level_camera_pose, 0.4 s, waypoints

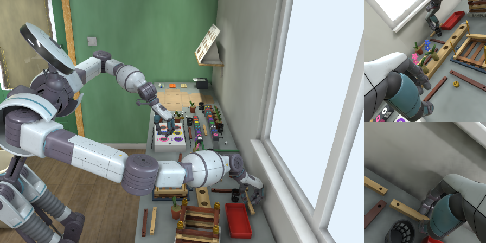R 350 943 1166, 0 100 0, 100 0 4, 10, tips 21 41 153, 34 72 155, 9 73 154. L -78 799 1561, 0 100 0, -92 0 39, 27, tips 21 -34 153, 34 -82 155, 9 -81 155. Base. Camera 976, 1 42 91, 100 -3 0
R587736542500600500600500504010t500500500i500500500m500500500 L481700640500600500408500539027t500500500i500500500m500500500 B500500500

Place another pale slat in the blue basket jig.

R577714547500600500598500522000t503522492i498489496m499491496 L480700640500600500408500539027i500499500
